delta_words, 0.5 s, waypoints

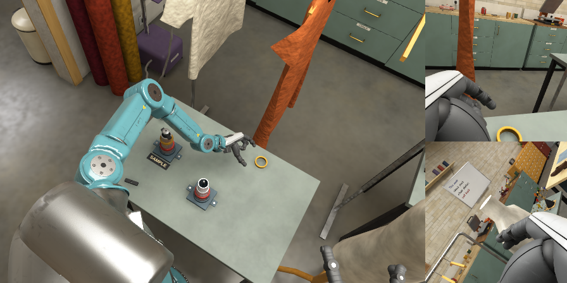R 266 502 79, 20 0 98, 97 15 -20, 96, tips 15 -12 123, 21 106 124, 4 106 125. L 232 1131 579, 67 66 -34, -45 0 -89, 54, tips 15 0 124, 15 -93 125, 6 -43 74. Base. Camera 1247, 7 87 48, 100 -8 0

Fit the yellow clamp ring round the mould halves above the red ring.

R right 0 L right 55 down 59 away 25 tipaway 1 ccw 5 tipleft 1 open 1t500501500i500500500m500500500 B500500500
